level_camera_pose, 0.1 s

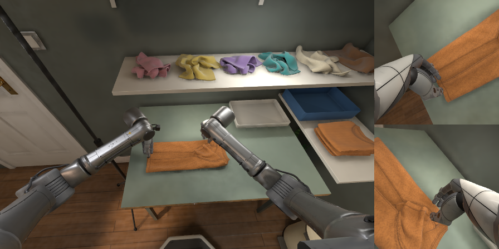R 107 706 499, 7 98 -19, -36 21 91, 23, tips 15 31 134, 25 70 135, 6 71 135, -11 71 132. L -189 709 412, 5 83 -55, 8 -55 -83, 22, tips 15 -32 134, 24 -70 135, 7 -70 135, -11 -70 131. Base. Camera 1574, 0 76 65, 100 0 0
R527676375507598481464521591023t500500500i500500500m500500500r500500500 L453677353505583445508445417022t500500500i500500500m500500500r500500500 B500500500

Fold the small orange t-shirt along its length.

R527674375504599489463512592024i500501500m500501500 L452675353504589455509455411022t500501500m500499500
